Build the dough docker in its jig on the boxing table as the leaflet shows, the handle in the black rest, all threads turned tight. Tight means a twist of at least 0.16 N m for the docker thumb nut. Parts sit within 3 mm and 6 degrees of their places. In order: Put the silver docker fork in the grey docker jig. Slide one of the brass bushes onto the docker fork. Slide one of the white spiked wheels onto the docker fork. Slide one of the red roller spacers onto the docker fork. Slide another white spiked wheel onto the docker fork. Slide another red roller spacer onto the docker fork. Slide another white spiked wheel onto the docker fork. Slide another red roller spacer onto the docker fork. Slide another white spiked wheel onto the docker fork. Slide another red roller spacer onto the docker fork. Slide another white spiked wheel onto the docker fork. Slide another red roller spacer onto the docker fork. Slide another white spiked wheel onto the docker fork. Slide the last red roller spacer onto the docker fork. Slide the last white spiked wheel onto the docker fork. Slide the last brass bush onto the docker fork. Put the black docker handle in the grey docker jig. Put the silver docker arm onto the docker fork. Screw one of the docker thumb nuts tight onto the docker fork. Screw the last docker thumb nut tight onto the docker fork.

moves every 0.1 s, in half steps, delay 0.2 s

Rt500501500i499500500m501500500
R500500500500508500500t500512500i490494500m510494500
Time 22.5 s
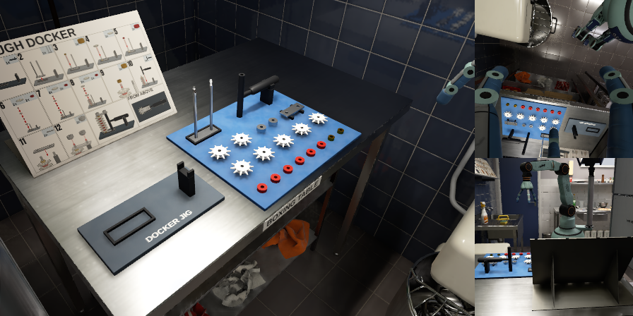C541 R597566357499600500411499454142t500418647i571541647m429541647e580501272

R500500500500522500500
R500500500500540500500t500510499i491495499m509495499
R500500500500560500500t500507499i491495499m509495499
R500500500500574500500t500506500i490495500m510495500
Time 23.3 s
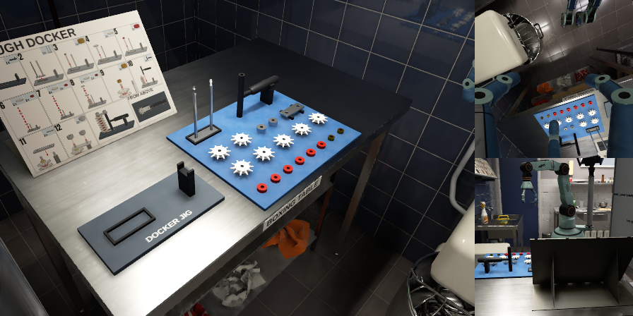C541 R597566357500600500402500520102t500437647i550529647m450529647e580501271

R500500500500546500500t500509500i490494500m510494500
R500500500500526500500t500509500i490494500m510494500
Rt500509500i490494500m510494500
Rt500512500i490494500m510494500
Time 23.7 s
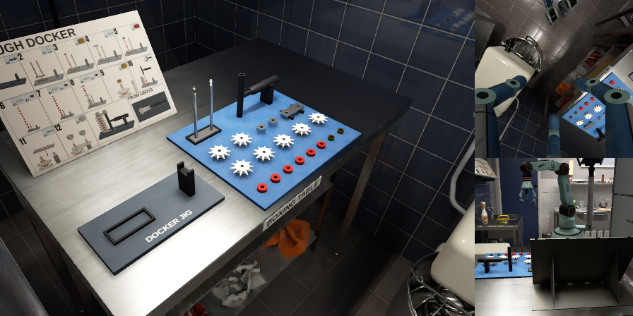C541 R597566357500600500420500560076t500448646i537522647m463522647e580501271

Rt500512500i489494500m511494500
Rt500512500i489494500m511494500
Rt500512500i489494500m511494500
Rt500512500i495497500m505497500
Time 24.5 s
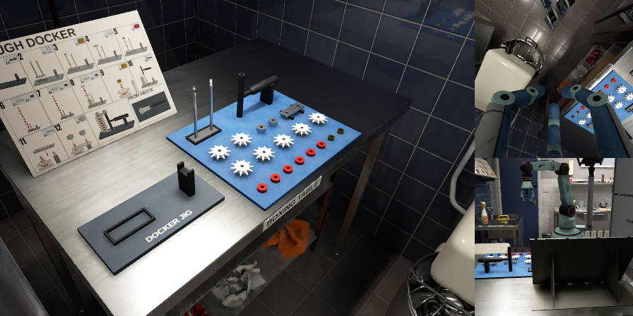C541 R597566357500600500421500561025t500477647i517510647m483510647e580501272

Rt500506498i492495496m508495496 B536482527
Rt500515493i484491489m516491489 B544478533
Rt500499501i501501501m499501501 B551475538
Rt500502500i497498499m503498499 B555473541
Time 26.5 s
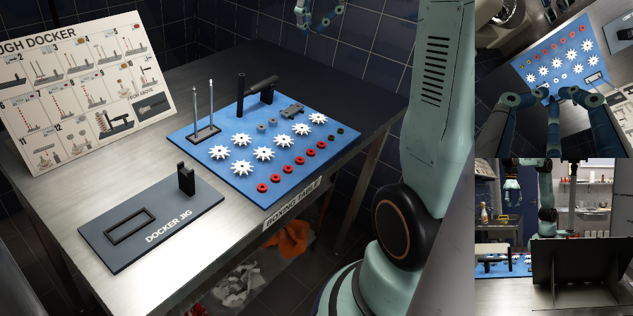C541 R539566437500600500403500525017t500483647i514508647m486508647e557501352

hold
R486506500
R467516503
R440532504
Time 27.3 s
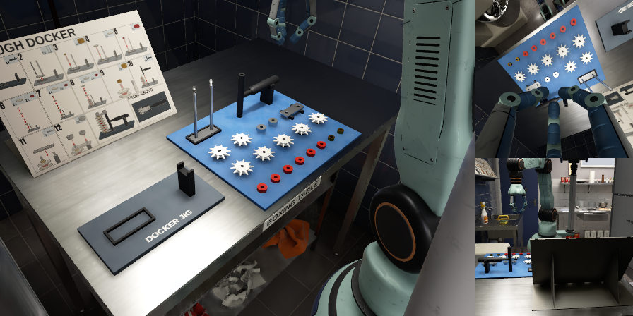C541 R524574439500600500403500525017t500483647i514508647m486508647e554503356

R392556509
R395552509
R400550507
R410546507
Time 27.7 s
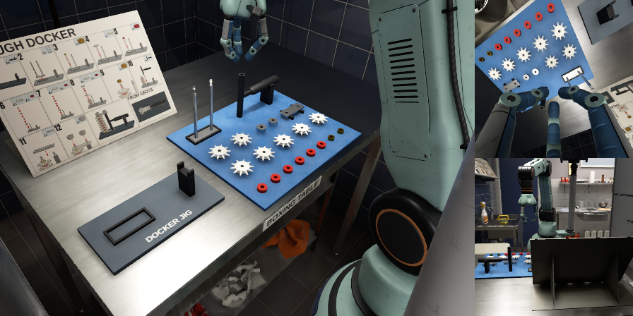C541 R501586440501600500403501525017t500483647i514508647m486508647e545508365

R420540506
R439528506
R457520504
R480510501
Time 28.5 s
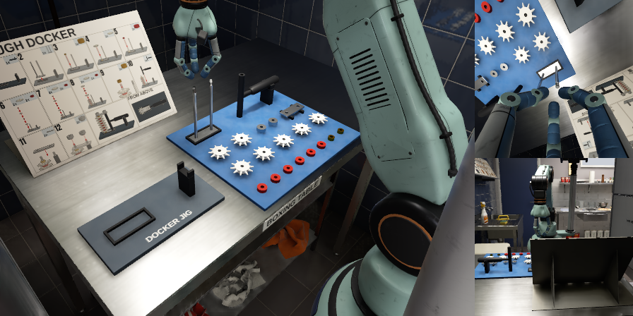C541 R478597442500600500403500526017t500483647i514508647m486508647e531518374

R498506499
R496518500
R493532500500498500500
R491546499
R493554500
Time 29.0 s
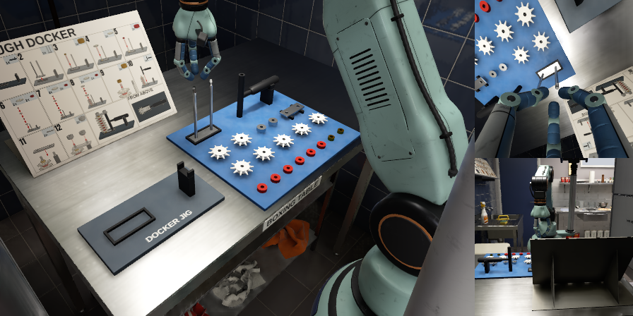C541 R478599442500600500403500525017t500483647i514508647m486508647e531519375

R496556500
R498550499
R500538500
R500524500
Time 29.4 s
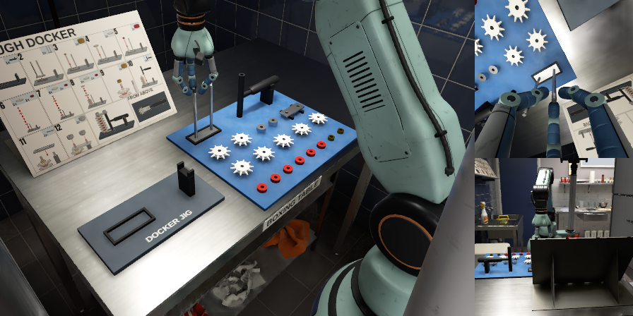C541 R476610442500600500403500525017t500483647i514508647m486508647e529521377

hold
hold
R500500500
hold
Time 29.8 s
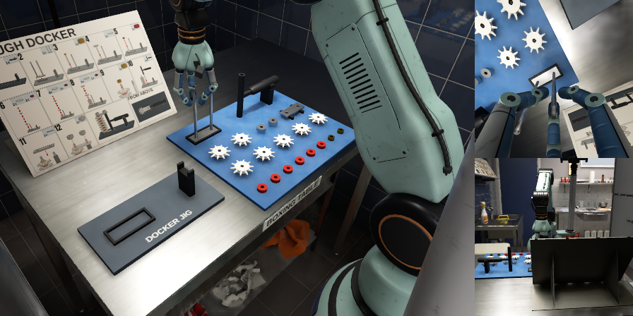C541 R476615442500600500403500525017t500483647i514508647m486508647e528522378

Rt500505500i496498500m504498500
hold
Rt500505500i496497500m504497500
Rt500501499i498499499m502499499
Rt500505498i494496497m506496497
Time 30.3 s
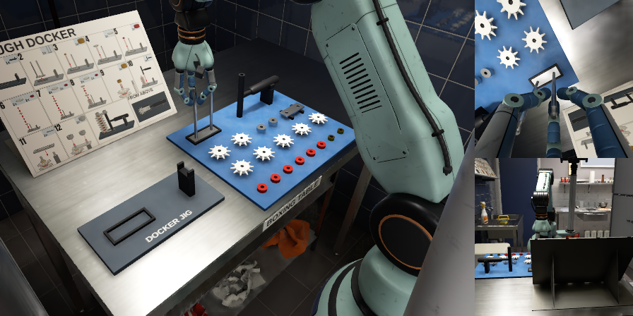C541 R476615442500600500403500525010t500487647i511507647m489507647e528522378

Rt500502500i497499499m503499499
Rt500505498i493496497m507496497
Rt500509495i489493493m512493493
R503498502t500510495i487493492m513492492
R507494507m512493492
R511490512
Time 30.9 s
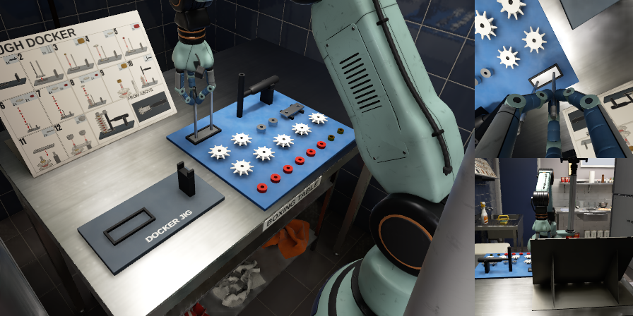C541 R476616442500600500403500525003t500490646i508505646m492505646e528522378

R515490514i488493493
R515488514
R511488512
R506482506
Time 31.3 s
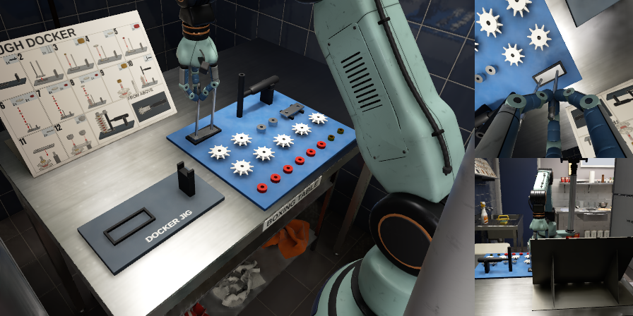C541 R479614444500600500403500525003t500490646i508505645m492505646e529522378

R502468501
R491464487
R478472467
R465484447
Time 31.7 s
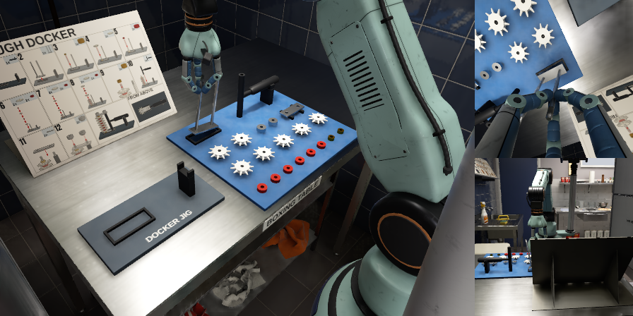C541 R480609445500600500403500525003t500490646i508504645m492505646e530522378

R456492431
R452498426
R452500426
R452498426
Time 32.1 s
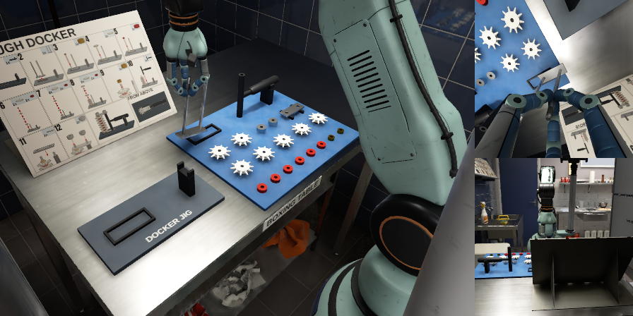C541 R472606433500600500403500525003t500490646i508504645m492505646e529518372

R453498425
R451498424
R452498426
R452498426
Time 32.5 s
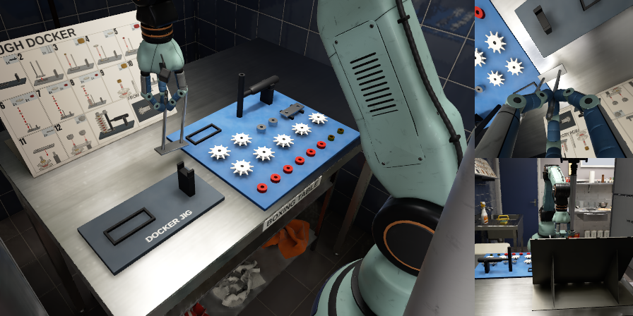C541 R461606416500600500403500525003t500490646i508504645m492505646e527516365

R452500426i489494494
R455500426
R461500427
R469500426
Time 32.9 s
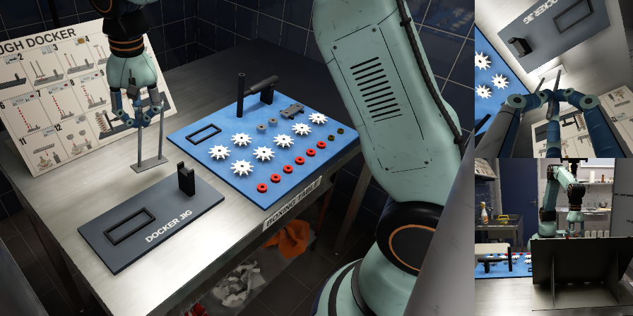C541 R451606400500600500403500525003t500490646i508504646m492505646e523515359

R478500427
R488498430
R494498435
R502500437
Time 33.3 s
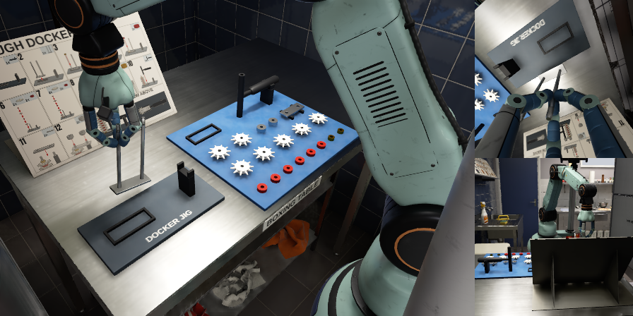C541 R445606384500600500403500525003t500490646i508504646m492505646e521514354

R509502442
R510500447
R511500453
R509500463
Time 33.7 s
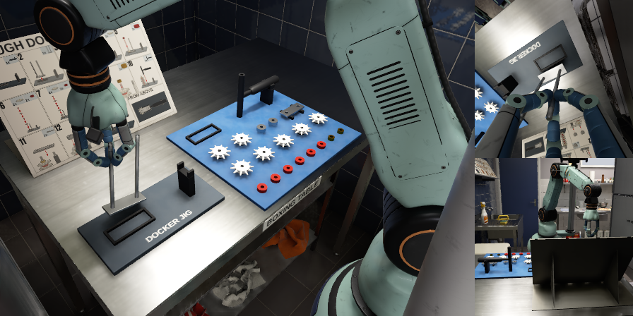C541 R446607370500600500403500525003t500490646i508504646m492505646e523512348

R509498475
R506498487
hold
hold
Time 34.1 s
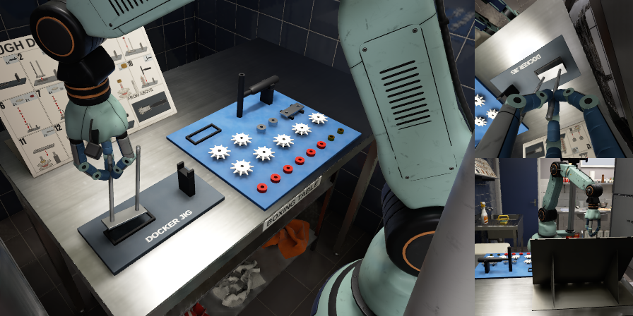C541 R448607363500600500403500525003t500490646i508504646m492505646e526510345

hold
R498504499
R498510496
R496514495
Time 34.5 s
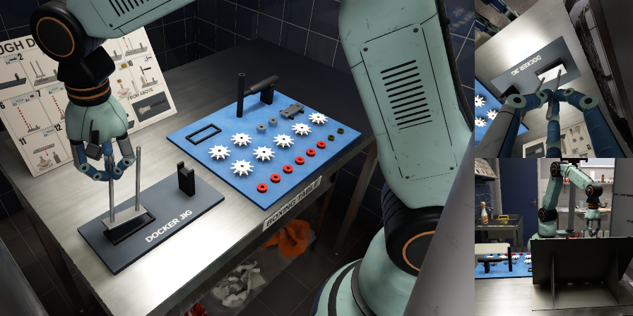C541 R448607363500600500403500525003t500490646i508504646m492505646e526510345

R496512495502500501500
R502510494504500505500
R507506493509502508500t500510494i490494494
R512504489513504513500
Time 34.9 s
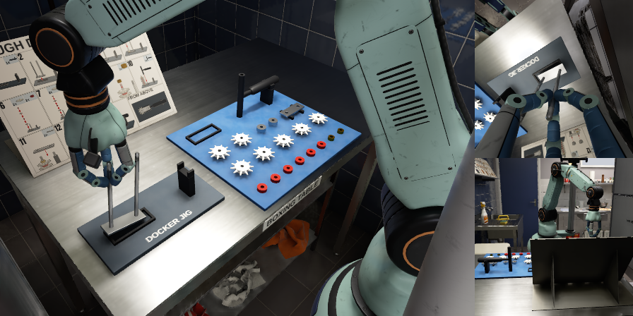C541 R447610362499600500403499525003t500490646i508504646m492505646e525510345

R514502485514506516500
R517500485514506516500
R517500485511504512500
R516500489
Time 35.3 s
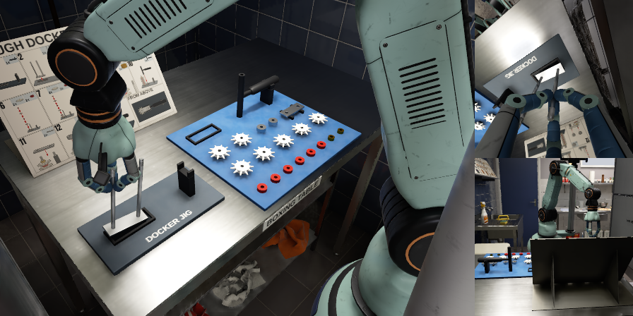C541 R449611360490599510405487527003t500490646i508504646m492505646e530507343

R514498497500502500500
R508500510495500492500
R500500519490496486500
R493502522486494484500
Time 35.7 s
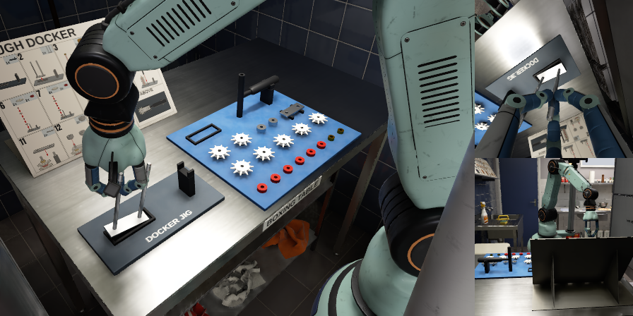C541 R452611358487598513406483529003t500490646i508504646m492505646e536505341

R487502520484494485500
R488504516487494487500
R490506508494496491500
R496504502498498496500
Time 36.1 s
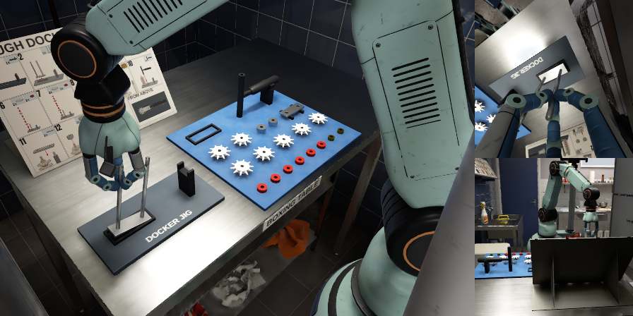C541 R451612362497600502403497526003t500490646i508504646m492505646e529508344

hold
hold
R495506497
R488510492
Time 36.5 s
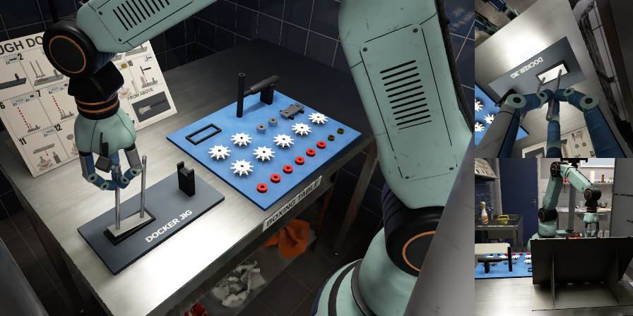C541 R450612363500600500403500524003t500491645i508505646m492505646e526510345

R488512492
R493510493
R494510494
R494510494
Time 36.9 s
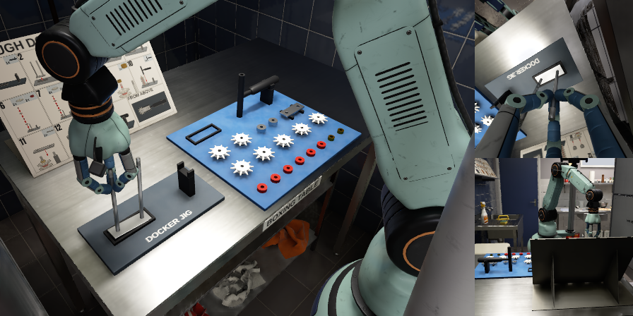C541 R448613361500600500403500524003t500491645i508505646m492505645e524511345

R494510494
R494510494
hold
hold
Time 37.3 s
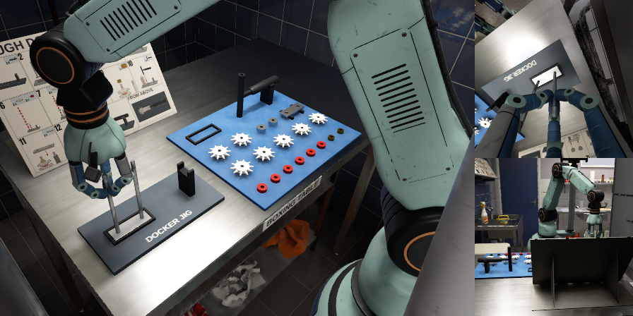C541 R446614360500600500403500524003t500491645i509505646m492505645e523511345

Ri488493493m511493494
hold
Rt500506497i491495495m508494495
Rt500502499i497498498m503498498
R502500501t500499500i501500500m499500500
R502480501t500497500i503501500m497502500
R503456502t500495500i504502500m496502500
R512422508t500489501i509505500m491505500
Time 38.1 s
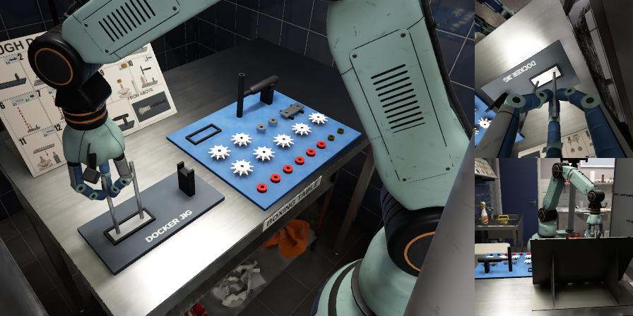C541 R446614360500600500403500524006t500490645i510506646m491506646e522512345

R527404517t500491501i509506500m492504501
R565436544i508505500
R596480569i502501500
R611502578499498497500
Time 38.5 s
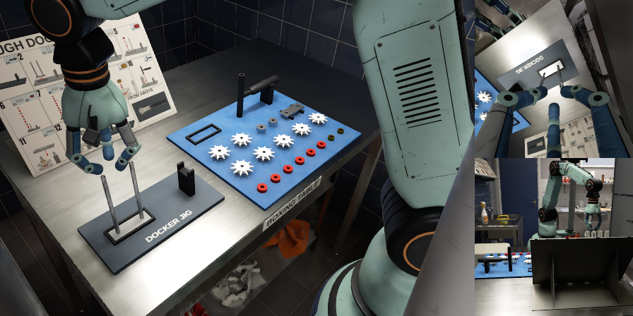C541 R450597363499600500403499524025t500480646i519511646m483510646e530507344

R613508580499494497500t500499500i498499500
R613516580501490498500
R613522580501488498500
R611528578501486498500m499500500
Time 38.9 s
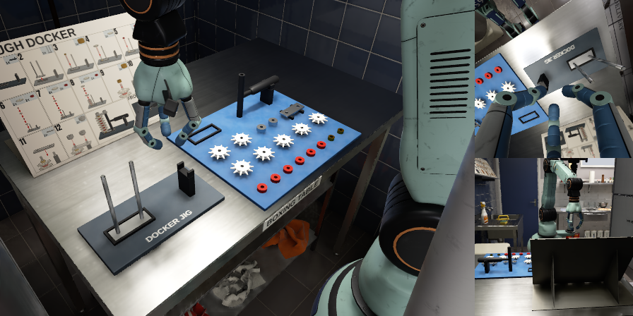C541 R474598380499600499402500521027t500478646i520511646m482511646e545502344

R611534578501482498500
R610536577501480498500
R611536578502480497500
R610536577502480497500
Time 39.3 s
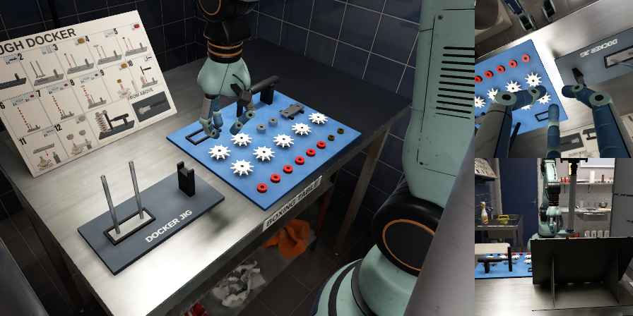C541 R498604397499600499400499509028t500478646i519511646m481511646e553500343

R610536577502478497500
R611536578503478499500
R611536578501480498500
R613536580502482497500
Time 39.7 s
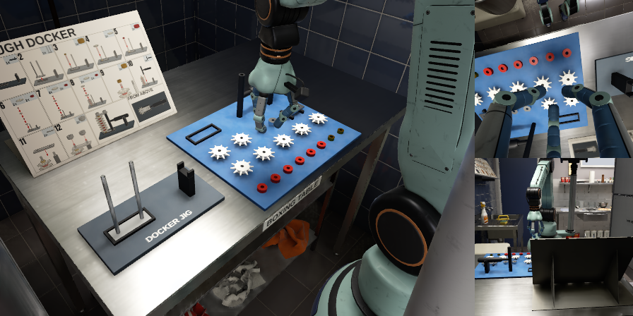C541 R522612414499600499400499493028t500478646i519511646m481511646e554501347

R610536580502482497500
R610536577502484497500
R610536577501486498500
R605542577501490498500
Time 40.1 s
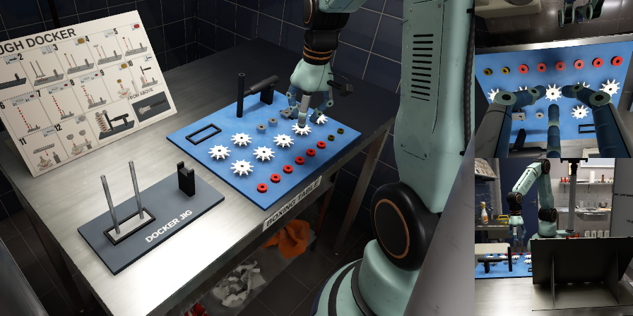C541 R546619431499600499402499480028t500478646i519511646m481511646e555504360

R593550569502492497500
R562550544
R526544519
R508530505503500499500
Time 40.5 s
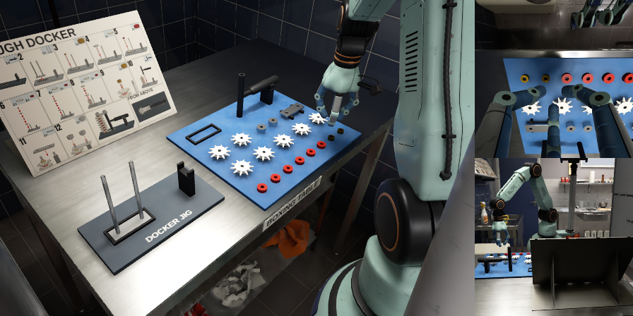C541 R567628446500600499404499473028t500478646i519511646m481511646e561511376

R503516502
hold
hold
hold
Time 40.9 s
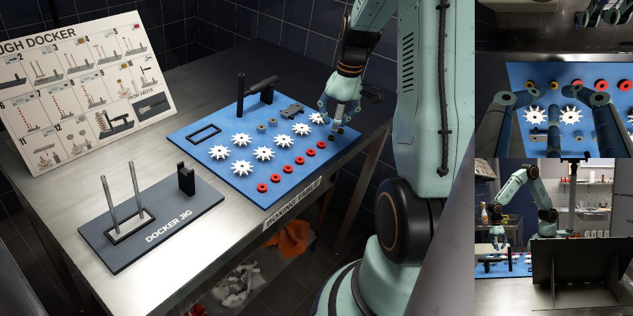C541 R569634447500600500404500473028t500478646i519511646m481511646e562514381

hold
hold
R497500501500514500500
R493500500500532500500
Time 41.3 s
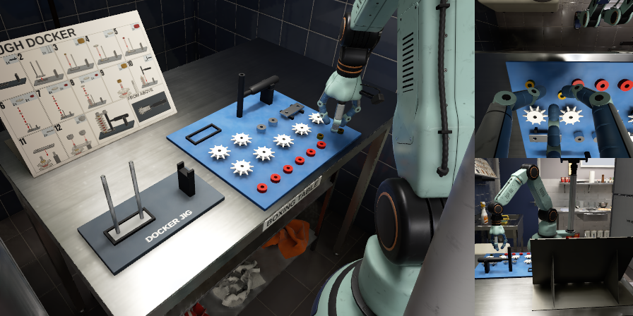C541 R569634447500600500404500473028t500478646i519511646m481511646e562514382

R487500501500552500500
R483500504500568500500
R481500504500574500500
R481500504500572500500
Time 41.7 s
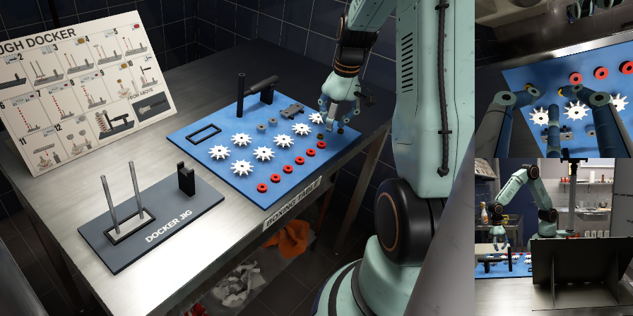C541 R567634448500600500400500502028t500478646i519511646m481511646e562514382

R484500502500558500500
R492500502500540500500
R497500501502522501500
hold
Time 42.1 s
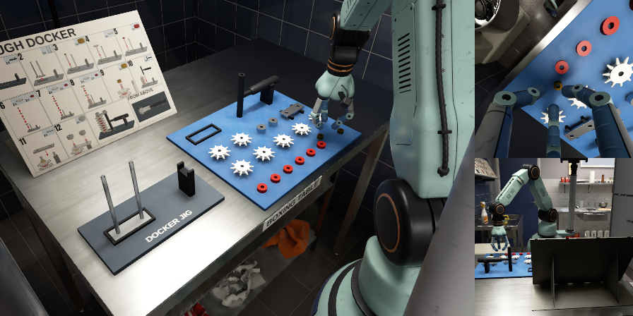C541 R564634448501600500412501548028t500478646i519511646m481511646e560514382

hold
R496510500
R493522500
R493534500
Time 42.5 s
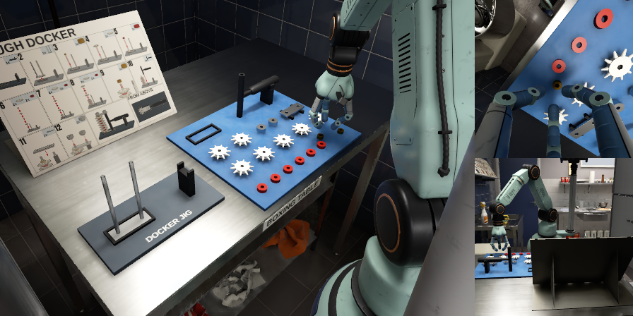C541 R563634448500600501415500553028t500478646i519511646m481511646e560514382

R493540500499500502500
R496536500
R500526500
R500512500
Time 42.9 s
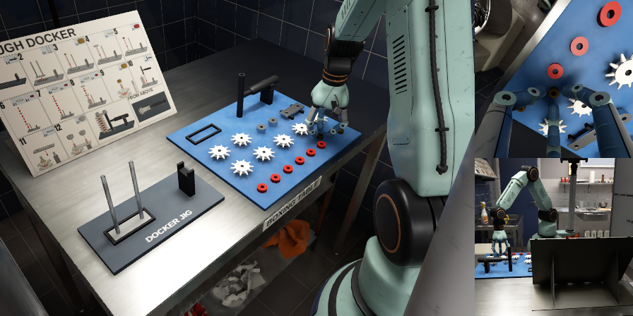C541 R562641448500600500415500553028t500478646i519511646m481511646e559517385

hold
hold
Rt500504500i497498500m504498500
hold
Rt500504500i496498500
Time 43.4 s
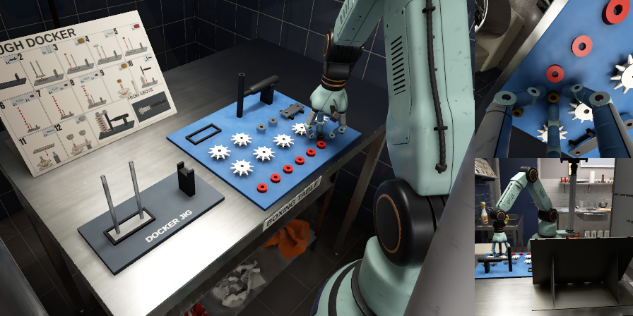C541 R562644448500600500415500553028t500478646i519511646m481510646e559518387

Rt500504500i496498500m505498500
Rt500504501m505498500
Rt500504500i496498500
Rt500505500i496498500m506497499
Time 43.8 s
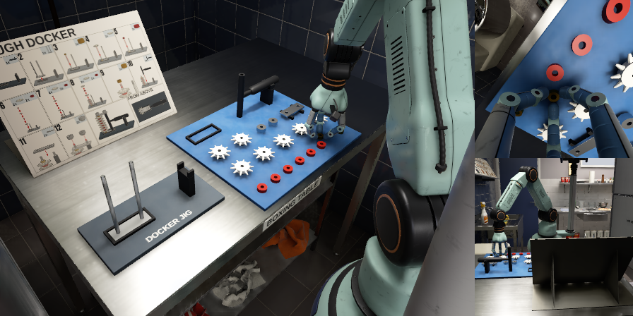C541 R562643449500600500415499553019t500483646i515509646m483509647e559518387

Rt500505500i496497500m507497499
Rt500500499i501500500m505498499
Rt500503498i496497498m507497497
Rt500505497i494496496m509495495
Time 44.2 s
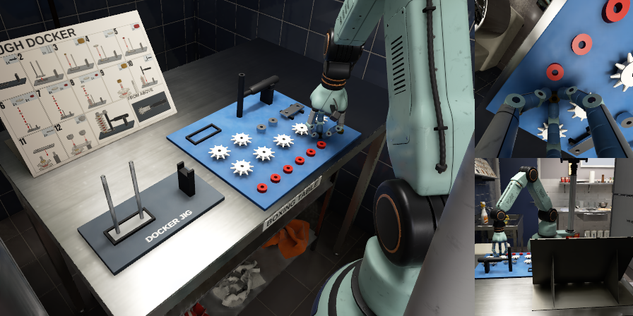C541 R562643449500600501415499553015t500487647i512508647m483509648e559518387

Rm508496496
Ri494497497
hold
hold
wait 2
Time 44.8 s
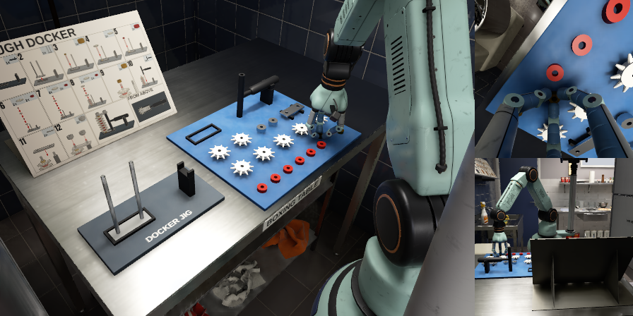C541 R562643449500600500415499553013t500487646i512507646m484509647e559518387

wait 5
R499494497
R499478497
R491452492
R474428478
R447424461500498500500
R417440440498494499500
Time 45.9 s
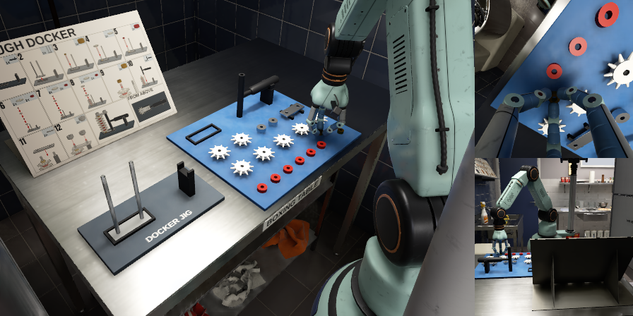C541 R561638448499600500415499553013t500487646i512507646m485509647e559516384

R401458429498492499500
R397462424500490500500
R398462425499488502500
R397462424499488502500
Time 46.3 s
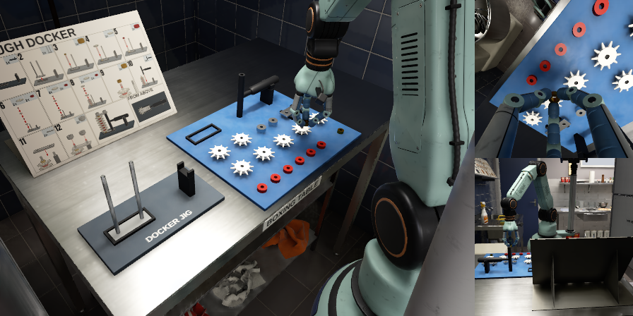C541 R545625436500600500414500550013t500487646i512507646m485509647e554507368

R397462424497486501500
R396462426497486501500
R394462425499484502500
R396462426499484502500
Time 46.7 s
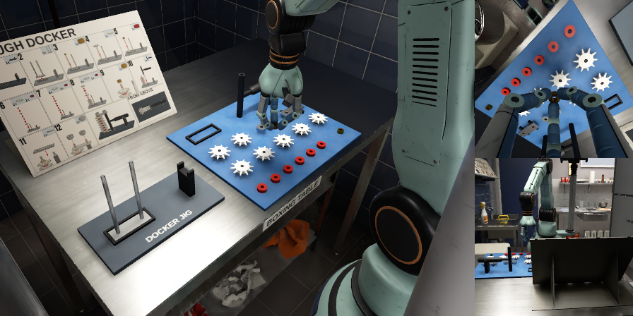C541 R523616419501600501409500542013t500487646i512507646m485509647e552503354

R397462424499484502500
R396462426496484502500
R394464425496484502500
R396466426499486502500
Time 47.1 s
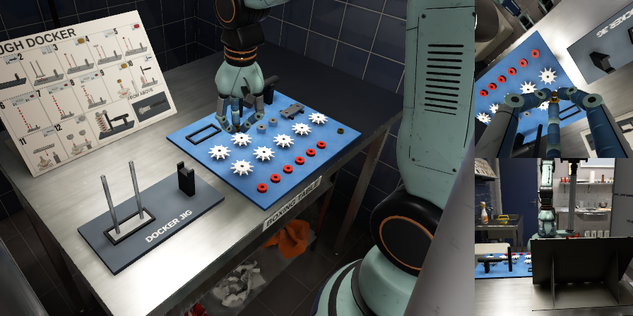C541 R500608403501600501405500531013t500487646i512507646m485509647e551501347

R399470428499488502500m506496497
R399478428499488502500
R401486432497490501500
R404490431497492501500
